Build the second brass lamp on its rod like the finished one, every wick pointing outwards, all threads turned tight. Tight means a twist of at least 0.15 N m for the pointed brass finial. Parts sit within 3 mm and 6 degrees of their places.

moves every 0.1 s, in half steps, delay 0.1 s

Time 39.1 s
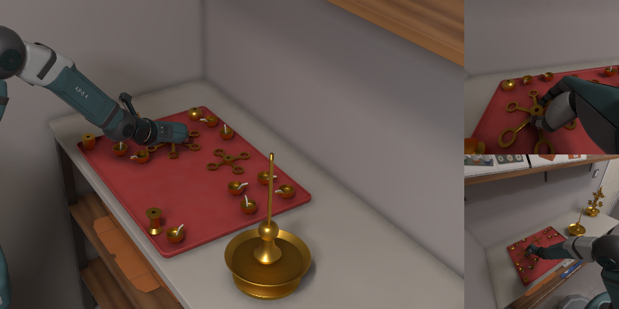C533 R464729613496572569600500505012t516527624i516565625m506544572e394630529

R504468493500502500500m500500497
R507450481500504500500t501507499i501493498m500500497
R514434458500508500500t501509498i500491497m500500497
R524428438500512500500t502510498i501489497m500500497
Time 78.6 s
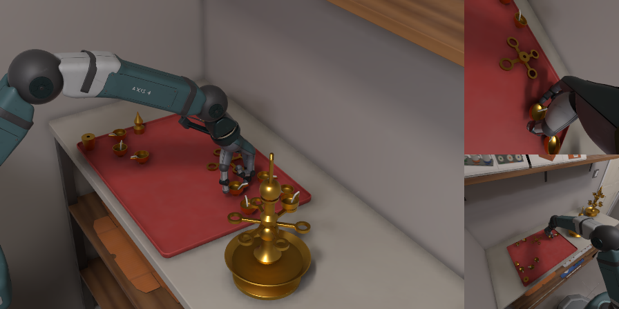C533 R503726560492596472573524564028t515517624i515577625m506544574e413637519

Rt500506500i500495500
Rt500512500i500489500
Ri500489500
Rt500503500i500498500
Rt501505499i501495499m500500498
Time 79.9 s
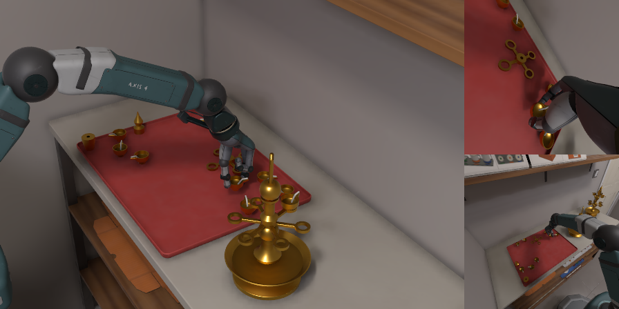C533 R503720557492596473574524563017t515525624i515570625m507544568e411635518

R482436413502516500500
R482444407500518500500m500500497
R483448403500518500500
R483452401500520502500
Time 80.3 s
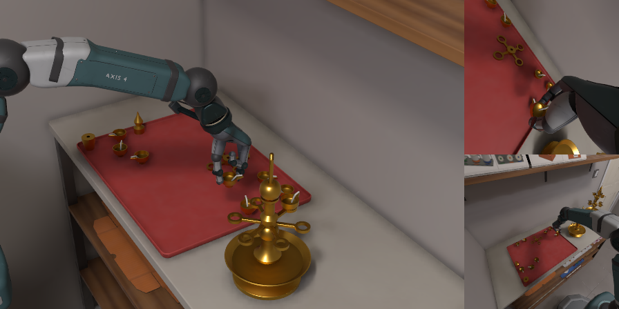C533 R499707540490596474580523555017t515525624i515570625m507544565e402627509

R484454399500522502500m500501499
R486454398500522502500
R488458396500524500500
R491462393500524500500
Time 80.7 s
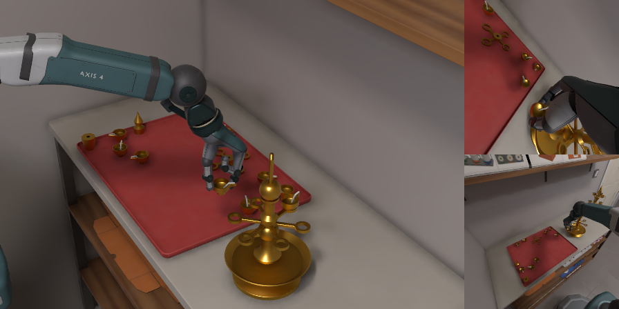C533 R495697520485596477588524542018t515525624i515570625m507544563e393623502

R498464392500524500500
R502466389500526502500
R515474390501526502500
R530480394502524500500
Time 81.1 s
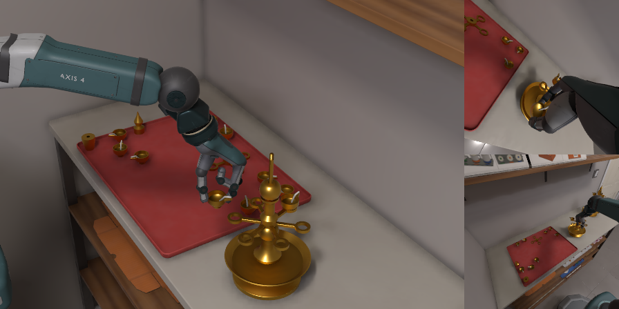C533 R494689498481596481594523525018t515525624i515570625m507545563e390622497

R555490409500520500500
R576500426500516500500
R594508453502510499500
R602510478500506498500
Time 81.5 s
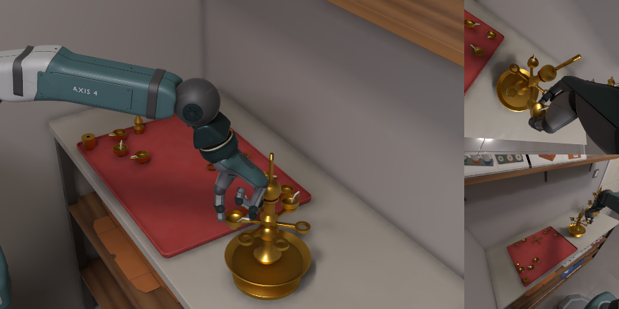C533 R505686480478596486597524510018t515525624i515570625m507545563e401626492

R603506507500500498500
R597504532500496498500
R578502552500492498500
R555502563500490498500
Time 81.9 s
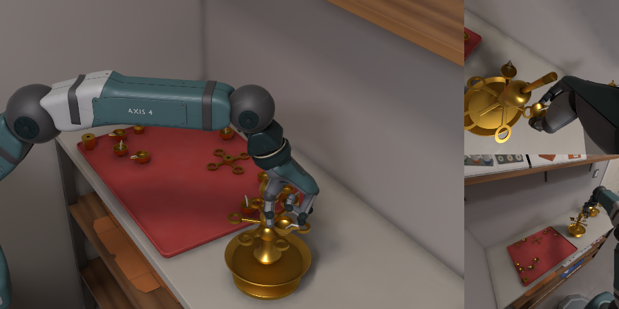C533 R526688480478597487597524509018t515525624i515570625m507545563e423642490

R531512551
R515524530500496500500
R505520512500498500500
hold
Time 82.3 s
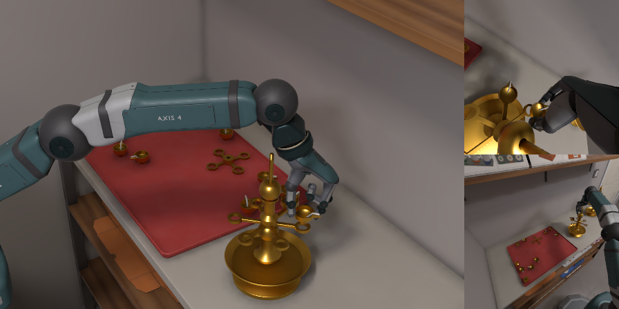C533 R534691490478597486596523514018t515525624i515570625m507545563e431651494

hold
hold
R498502501498496500500
R496506501498494501500
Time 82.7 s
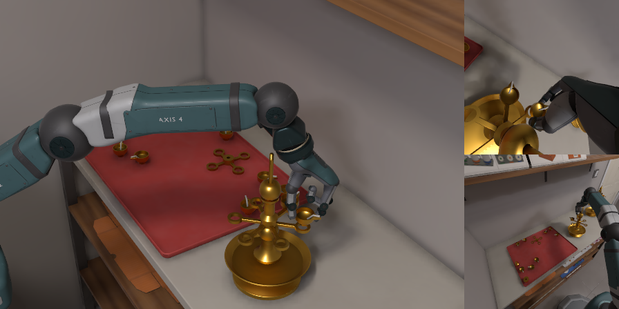C533 R534692490479597486596523515018t515525624i515570625m507545563e431651494

R496508501
R500512500
R500512500
R498510500
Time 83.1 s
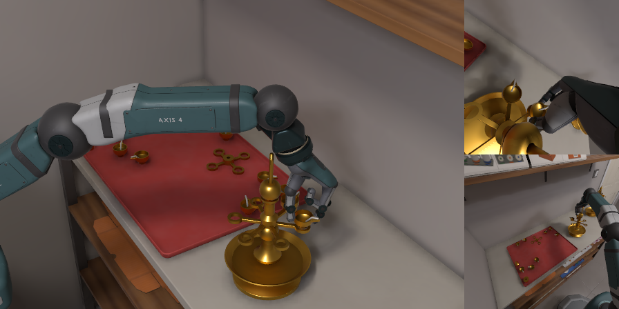C533 R534693490478596485596524517018t515525624i515570625m507545563e431650494

R496506491
R496500483500502500500
R496500484
R498500493
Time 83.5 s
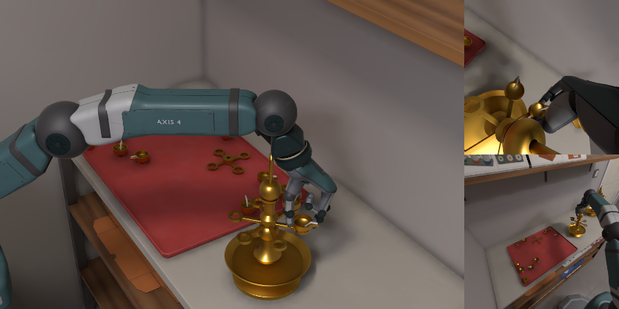C533 R533695489478596485596524516018t515525624i515570625m507545563e430649493

hold
hold
Rt500507499i501493499
Rt500502500i500498500
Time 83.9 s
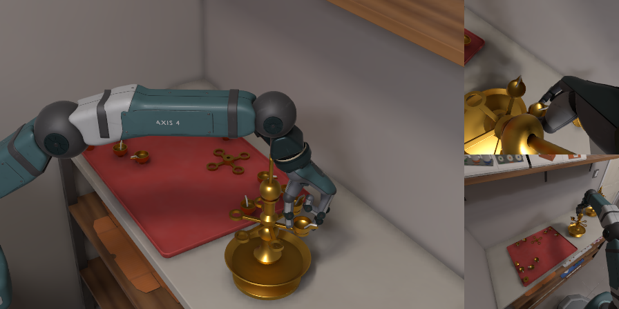C533 R533695488478596485596524516018t515525624i515570625m507545563e430649493

Rt500499500i500501500
Rt500497500i500503500
Rt500495500i500505500
Rt500493500i500506500m500499505
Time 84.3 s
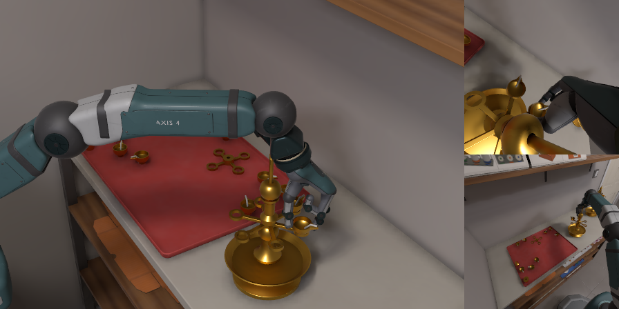C533 R533695488478596485596524516020t515523625i515572626m507545563e430649493

Rt500495500i500503500m500498507
Rm500498508
R502496500m500500506
R506480501500498498500m500501504
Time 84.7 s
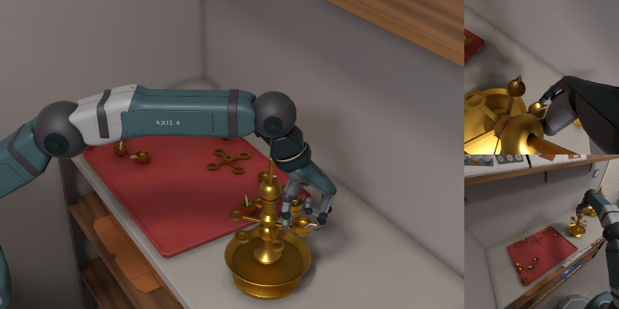C533 R533695488478596485596524516028t515517625i515577626m507543570e430649493

R512466503499496498500
R516470510496488493500
R517486525493482488500m500500501
R514486553491474485500
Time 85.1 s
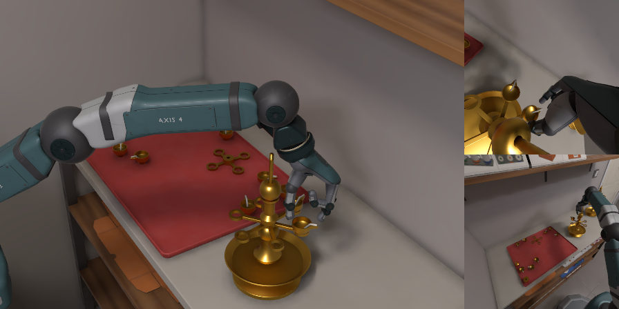C533 R536690489482597482596522520028t515517625i515577626m507544573e432652493

R509486580489468485500
R498492598491466485500
R484498607493468488500
R473504611495470488500
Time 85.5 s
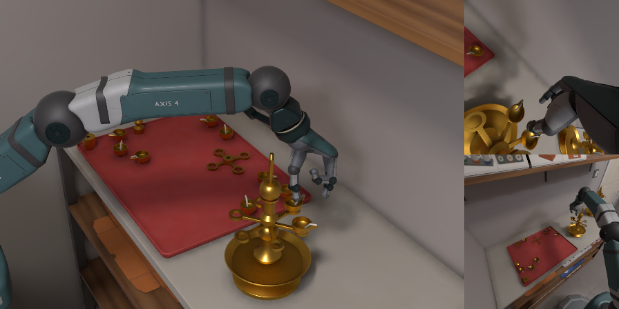C533 R538687503497596473591514539028t515517625i515577626m506543574e427646500

R467510609494472490500
R461514608496472491500
R459516607496472491500
R457518607496472491500
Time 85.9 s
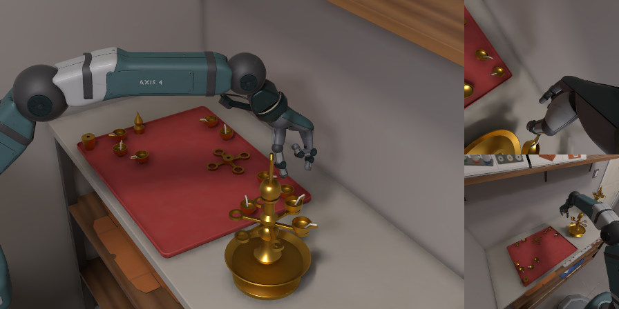C533 R532689526511595470581509557028t515517625i515577626m506543574e418637507

R457518607496474493500
R457520607498474493500
R456520604498474491500
R454522604498474491500
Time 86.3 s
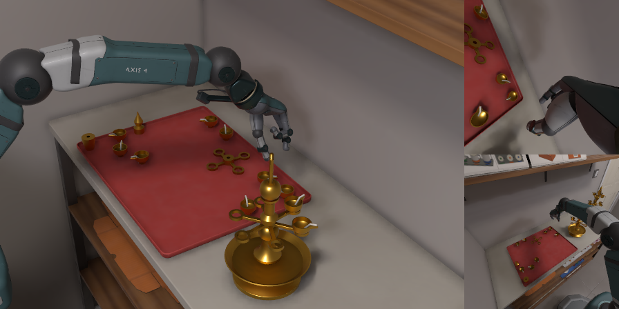C533 R523693548523593470569506572028t515517625i515577626m506543574e411633513

R454522604498474491500
R454524604498474493500
R454524602498474493500
R454524602500476492500
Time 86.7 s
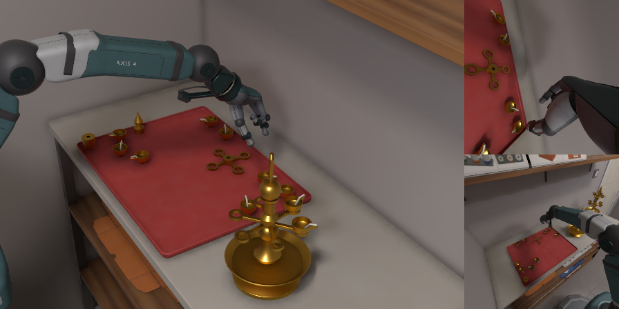C533 R514698570534590474553504584028t515517625i515577626m506543574e406632518

R454524602500476492500
R452524602500474492500
R452524602498474491500
R452524602500476492500
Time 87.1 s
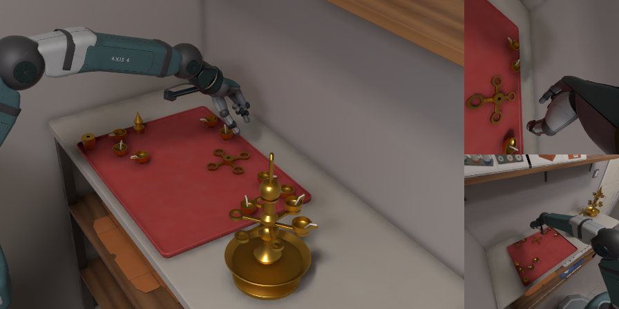C533 R505703591544587480537502593028t515517625i515577626m506543574e404633525

R452524602500476492500
R452524602500478492500
R453526600500478492500
R455528598502478492500
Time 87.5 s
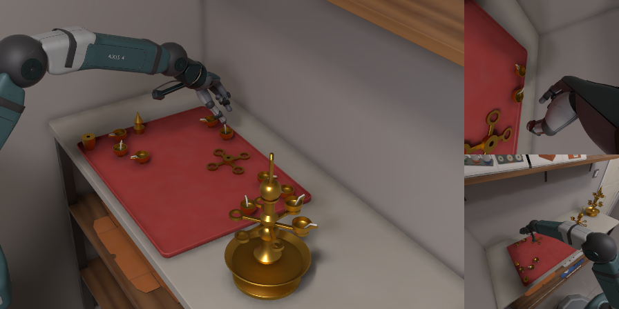C533 R495709615553584489518501598028t515517625i515577626m506543574e403637535

R457532592502480492500
R466534572501486494500
R476532548501490496500
R488518524
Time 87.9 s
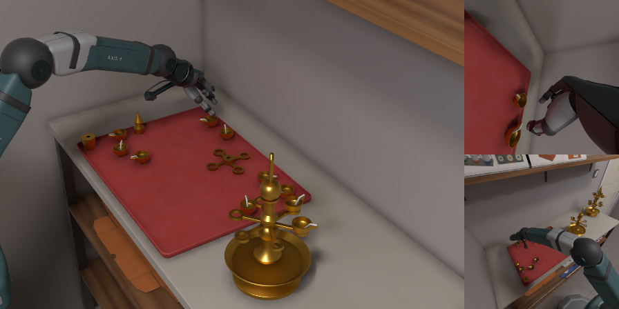C533 R488715632558581496507500600028t515517625i515577626m506543574e403642542

hold
R498500501
hold
R500502500
R500516500
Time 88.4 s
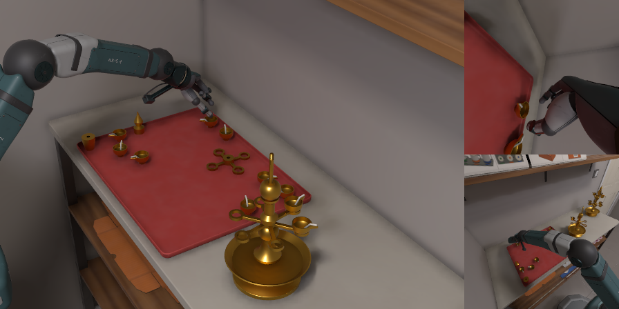C533 R486717635559581497504500600028t515517625i515577626m506543574e403643544

R498530500
R498534500
R500530500
R500522500
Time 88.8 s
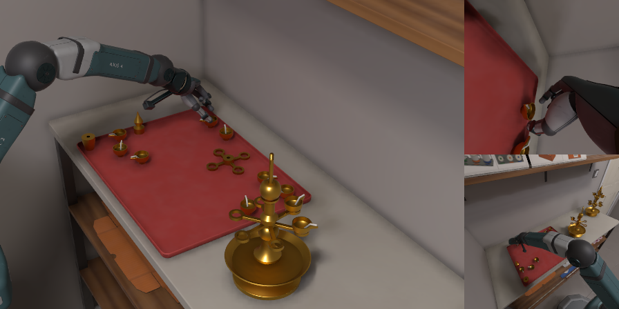C533 R486722635559581498504500600028t515517625i515577626m506543574e404645545

R500514500
hold
R500502500
Rt500507500i500494500
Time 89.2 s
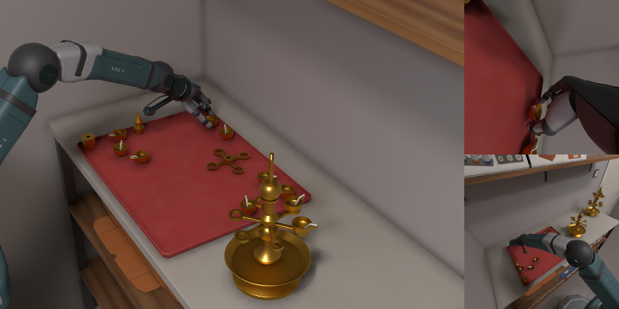C533 R486726635559581498504500600028t515517625i515577626m506543574e405646545

Rt500512500i500488500
Rt500503500i500498500
Rt500507499i500494499m500500498
Rt501509498i501491498m500500497
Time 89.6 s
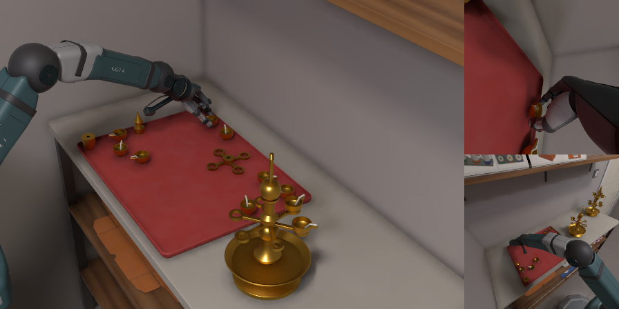C533 R486726635559581498504500600019t515523625i515571626m507543574e405646546

Rm500500497
Rt501510498i501490498m500500497
R500496500m500500497
R500488498m500500497
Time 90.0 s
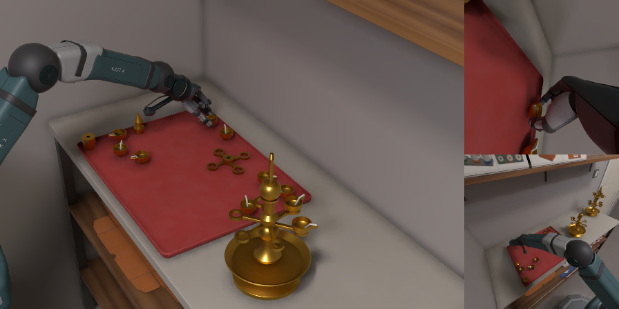C533 R486726635559581498504500600017t515525624i515569625m507544571e405646546

R501470488m500500497
R502456476500502500500
R506452450500506500500m500500497
R511456422500510500500
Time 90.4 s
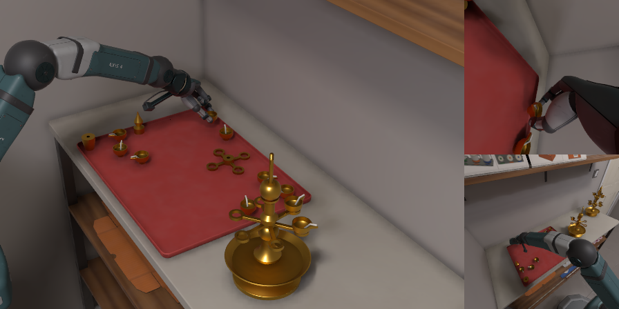C533 R486720632559581497505500600017t515525624i515569625m507544567e403643543

R513466404500512500500m500500497
R513474398500514500500
R515478397500514500500
R516476395498514501500t500509498m500501499
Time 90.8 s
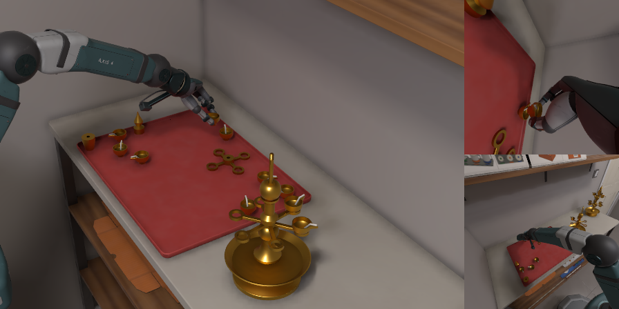C533 R488713614559581493513499599017t515525624i515569625m507544564e399633532

R516476393498516501500
R516476395500516500500
R518476395500516500500
R518476395498516500500
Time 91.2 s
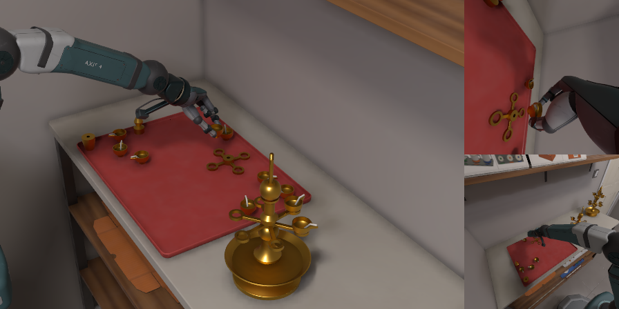C533 R491708591557581486524500597017t515525624i515569625m507545563e394626521

R516476395498518501500
R516476393500518502500
R516476395500518500500
R516476393498520500500
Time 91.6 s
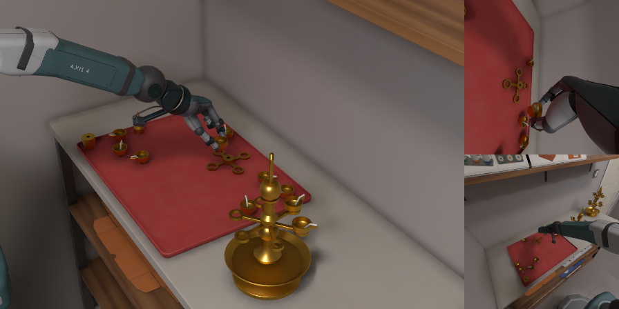C533 R494702569555581478536500593017t515525624i515569625m507545563e388622512

R518476393498520500500
R518474393498520500500
R516474395500520500500
R516474395500522500500
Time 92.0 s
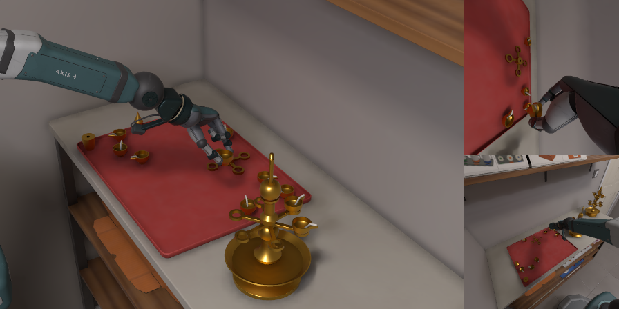C533 R497697547552580471549500587017t515525624i515569625m507545563e382620505

R516474393498522500500
R516474393498520500500
R516472393498522500500
R516472395500522500500
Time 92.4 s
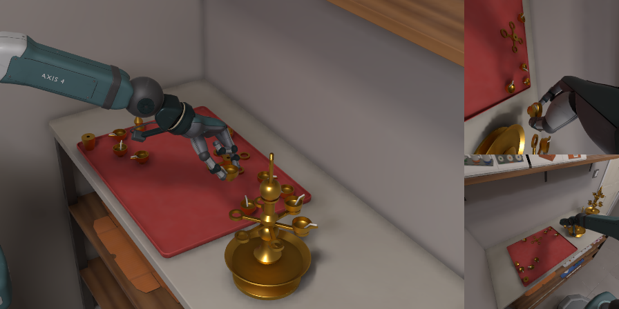C533 R499692525547580463562500578017t515525624i515569625m507545563e378619501

R514478400500520500500
R511490412498518500500
R509510438498512500500
R507522465
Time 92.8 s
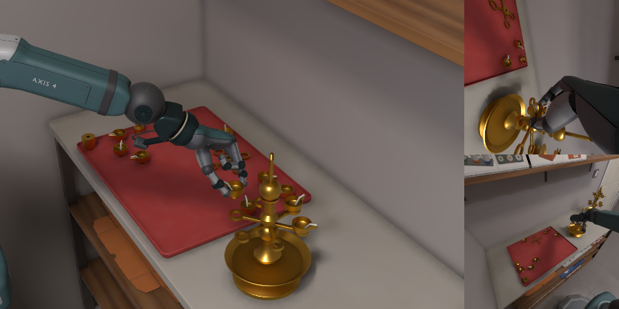C533 R502688505541580457573500568017t515525624i515569625m507545563e377619498

R502518482
R500508492500502500500
hold
hold
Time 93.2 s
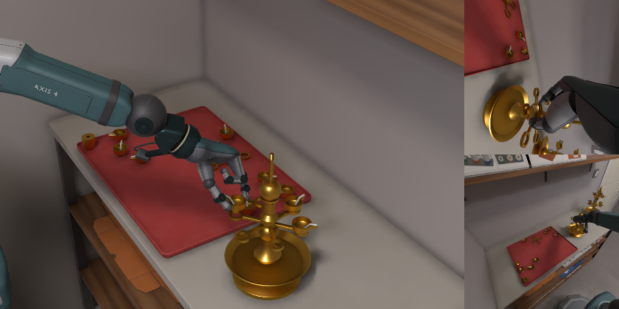C533 R503691500539580455575500566017t515525624i515569625m507545563e379619498

R500502500500500502500
R500506498501502502500
R500510498
R500512500
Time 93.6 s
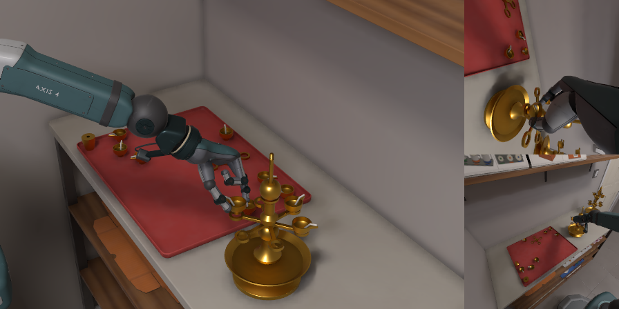C533 R503692500538581455576501566017t515525624i515569625m507545563e379619498

R500512500
R500512502
R504506509500498500500
R508502518500496500500
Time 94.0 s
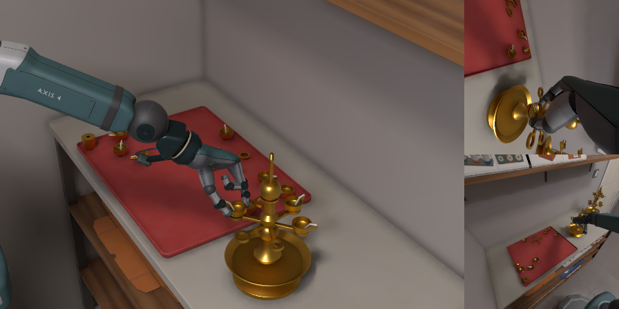C533 R503695500538581455575501566017t515525624i515569625m507545563e380619498

R509500515
hold
hold
hold
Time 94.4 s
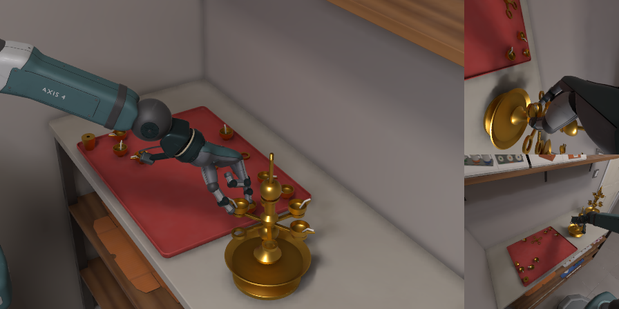C533 R504695502539581456574501567017t515525624i515569625m507545563e382619498

Rt500505499i500495499
Rt501500500i500499500
Rt500498500i500502500
Rt500496500i500504500
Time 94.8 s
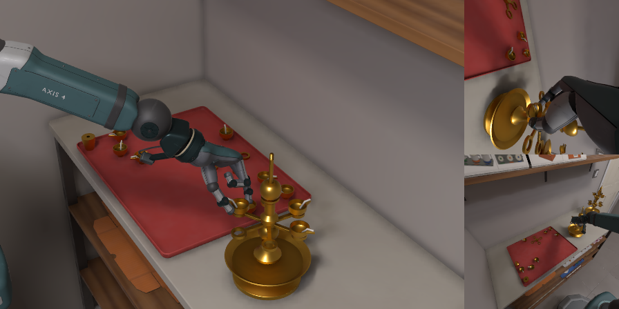C533 R504695502539581456574501567019t515523625i515570626m507545563e382619498

Rt500493500i501507500m500499503
Ri500506500m500500506
Rt500497500i500503500m500498507
Rm500500506
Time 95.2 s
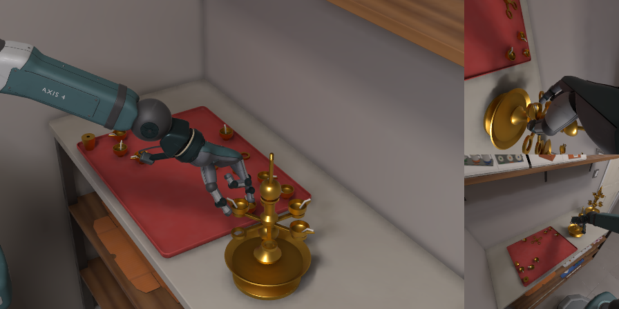C533 R504695502539581456574501567028t515517625i515577626m507544567e382619498

R499488504m500500505
R499466512502500500500
R498454533505498503500m500500503
R495456561509496504500
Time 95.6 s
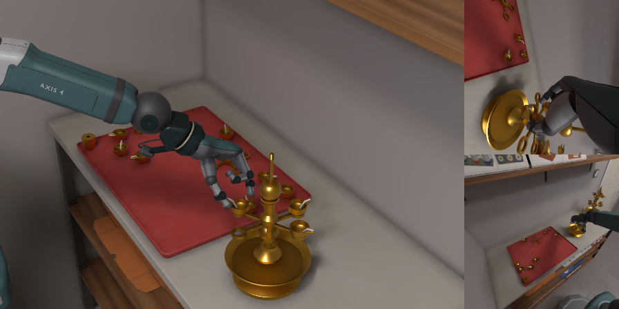C533 R504690504539582457574500567028t515517624i515577626m507544573e381619498

R494472585515496506500
R494490599517498508500
R497506606518498511500
R496518608518498511500
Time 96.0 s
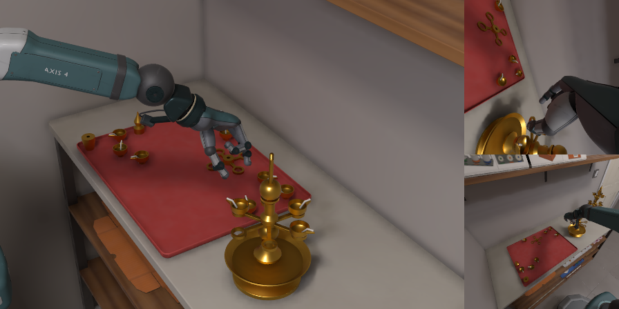C533 R503686523535588467573497568028t515517624i515577626m507543574e381619500

R494526610516498510500
R494528610516498510500
R494530608514498510500
R494532608512498511500
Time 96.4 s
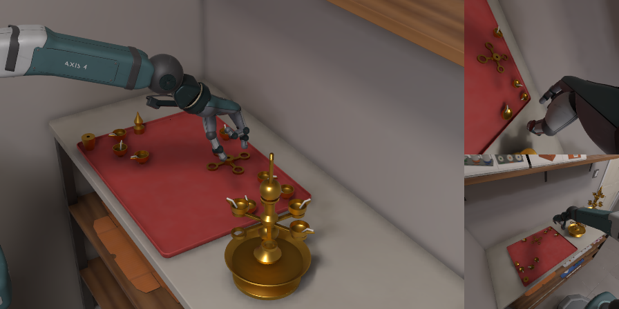C533 R502691545528593478572495569028t515517624i515577626m507543574e387621505

R494532608512498511500
R494532608512498509500
R492532607512500509500
R492532607512500511500
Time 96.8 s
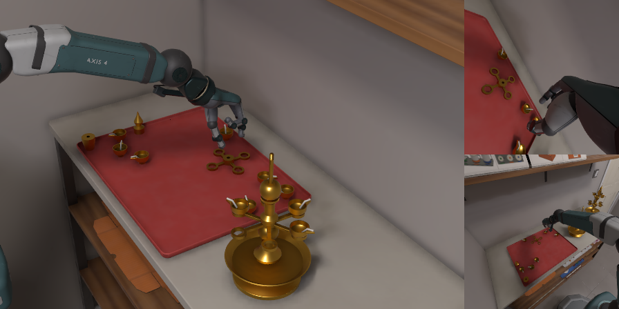C533 R500698568521597486572495569028t515517624i515577626m507543574e395625513

R494534608511500513500
R494532608509502513500
R495532606509502513500
R495530606510504511500
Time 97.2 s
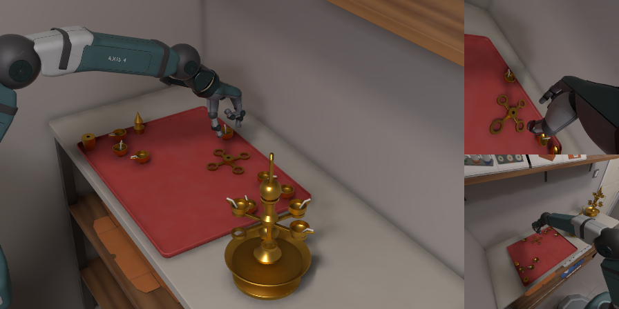C533 R499705591511599493573497568028t515517624i515577626m507543574e403631523

R495532606510504511500
R493534603508504510500
R495536587506502510500
R495536561505502505500
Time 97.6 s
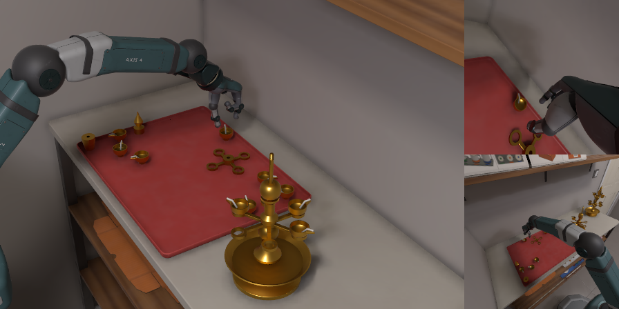C533 R498712613502600498575500566028t515517624i515577626m507543574e410642535

R496528532
R497512512502500500500
hold
R500500500
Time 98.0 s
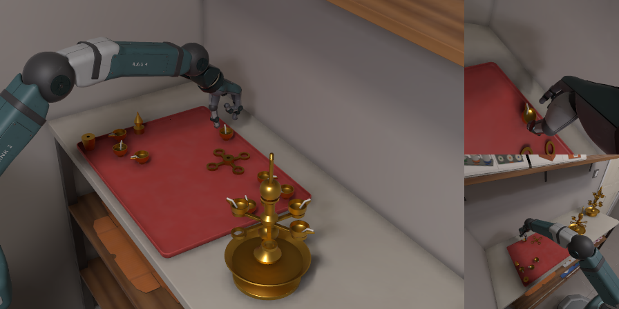C533 R497717619500600500575500566028t515517624i515577626m507543574e413648540

hold
R500508500
R500522500
R500532500
R502532500
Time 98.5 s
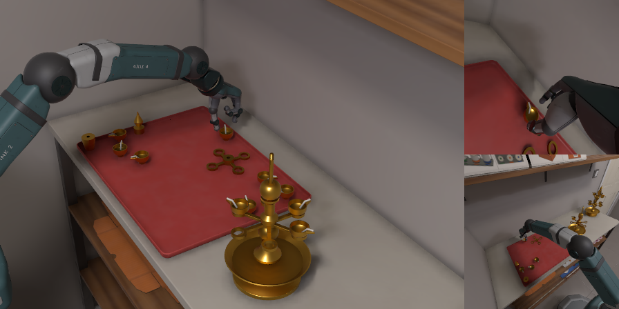C533 R497720619500600500575500566028t515517624i515577626m507543574e413648540

R500526498
R500518498
R500508500
R500502500
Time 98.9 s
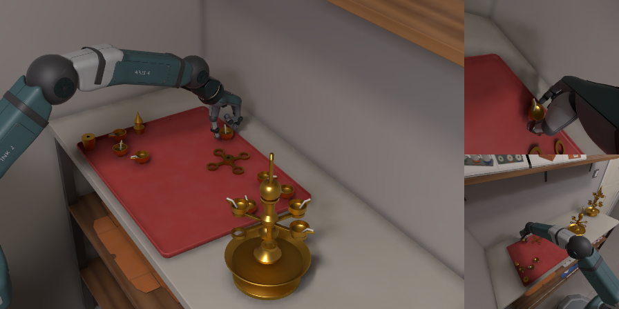C533 R497725619500600500575500566028t515517624i515577626m507543574e414650541

Rt500506500i500494500
Rt500502500i500498500
R500500500t501506499i501494499m500500498
Rt500505500i500494500m499500500
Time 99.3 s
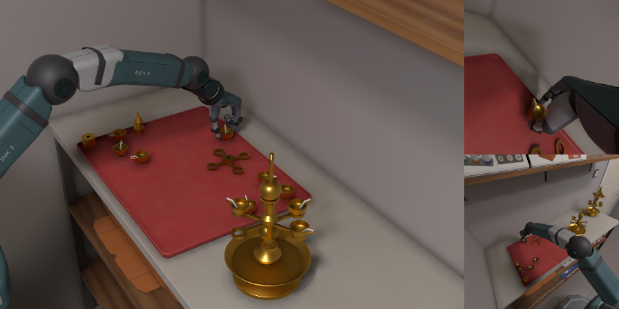C533 R497725619500600500575500566023t515520625i515573626m507543574e414650541

Rt500504500i500495500
Rt500499500i500501500
Rt500503499i500497499m500500499
Rt501507498i501493498m500500497
